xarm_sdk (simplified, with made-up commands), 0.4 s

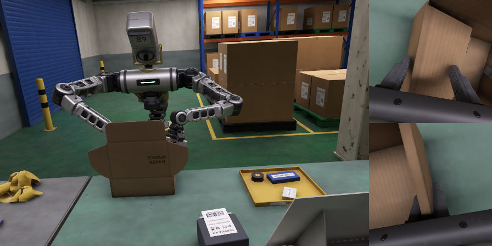R 465 -119 23, 29 -1 -96, -1 -100 0, 9. L 465 99 84, 30 -27 -91, 0 -96 28, 65. Base. Camera 1467 186 587, -95 -1 -30, 1 100 -5
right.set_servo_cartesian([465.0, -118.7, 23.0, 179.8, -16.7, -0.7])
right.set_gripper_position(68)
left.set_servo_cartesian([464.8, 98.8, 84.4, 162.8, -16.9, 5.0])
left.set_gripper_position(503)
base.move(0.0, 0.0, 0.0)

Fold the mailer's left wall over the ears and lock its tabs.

right.set_servo_cartesian([465.4, -116.8, 15.8, 180.3, -18.2, 0.1])
right.set_gripper_position(0)
left.set_servo_cartesian([468.3, 108.2, 56.6, 179.9, -18.1, -0.2])
left.set_gripper_position(500)
